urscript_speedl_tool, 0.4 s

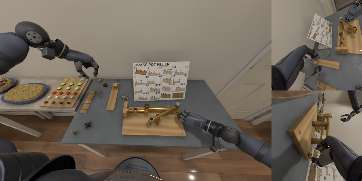R 303 546 280, -8 61 79, -98 -17 4, 17, tips 15 24 125, 15 69 125, 6 43 74, -10 40 66, -21 39 60. L -231 288 374, 0 100 0, -81 0 -58, 22, tips 15 -28 125, 23 -65 126, 6 -65 125, -10 -40 66, -21 -39 59. Base. Camera 610, 0 73 68, 100 0 0

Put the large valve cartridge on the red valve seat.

speedl(in_tool([-0.002, 0.002, 0.037, 0.00, 0.00, 0.00]), a=5) # right
rq_move(208) # right
set_thumb([0.000, 0.000, 0.000]) # right
set_index([0.000, 0.000, 0.000]) # right
set_middle([0.000, 0.000, 0.000]) # right
set_ring([0.000, 0.000, 0.000]) # right
set_little([0.000, 0.000, 0.000]) # right
speedl(in_tool([0.000, 0.000, 0.000, 0.00, 0.00, 0.00]), a=5) # left
rq_move(196) # left
set_thumb([0.000, 0.000, 0.000]) # left
set_index([0.000, 0.000, 0.000]) # left
set_middle([0.000, 0.000, 0.000]) # left
set_ring([0.000, 0.000, 0.000]) # left
set_little([0.000, 0.000, 0.000]) # left
set_base([0.000, 0.000, 0.000])
